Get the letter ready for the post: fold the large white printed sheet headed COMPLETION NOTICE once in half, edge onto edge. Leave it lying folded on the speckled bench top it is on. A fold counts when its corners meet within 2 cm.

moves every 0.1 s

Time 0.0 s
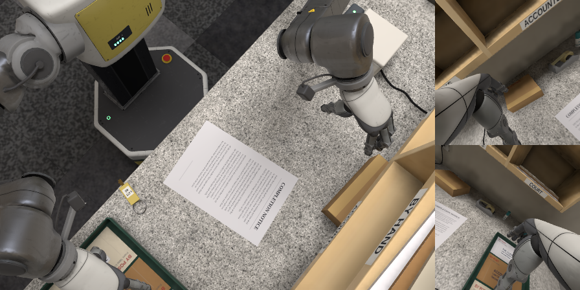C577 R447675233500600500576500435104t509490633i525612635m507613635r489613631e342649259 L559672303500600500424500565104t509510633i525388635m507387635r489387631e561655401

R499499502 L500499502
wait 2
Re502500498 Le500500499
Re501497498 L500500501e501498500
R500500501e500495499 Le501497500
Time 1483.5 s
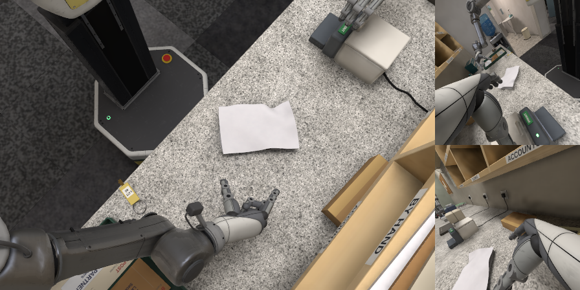C577 R512694274514565575597504478070t509492634i516609635m507548580r489543571e415603245 L579679383500600500568500574104t506537616i525362616m507362617r489361612e556596467

hold
hold
hold
hold
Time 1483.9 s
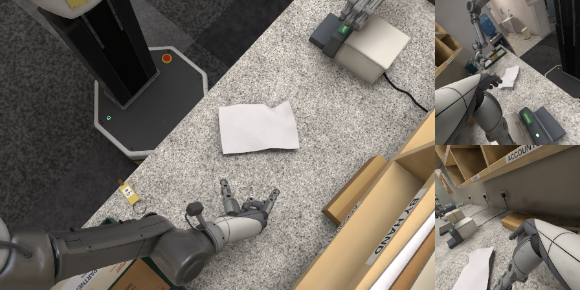C577 R511694274514565575597504478070t509492634i516609635m507548580r489543571e415603245 L578679383500600500568500574104t506537616i525362616m507362617r489361612e556596467

hold
hold
hold
hold
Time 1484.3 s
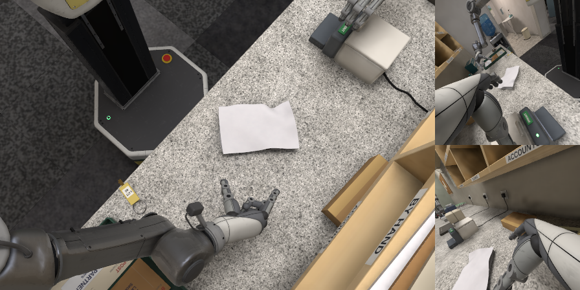C577 R512694274514565575597504478070t509492634i516609635m507548580r489543571e415603245 L579679383500600500568500574104t506537616i525362616m507362617r489361612e556596467

done
